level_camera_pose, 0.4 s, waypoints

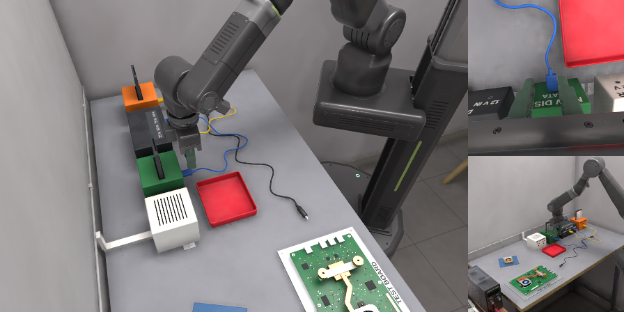R -110 606 582, 0 100 1, 28 1 -96, 30. Base. Camera 684, 0 72 70, 100 1 0
R473652395500600501528501404030 B500500500

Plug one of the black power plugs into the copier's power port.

R475651415501600501475501403030
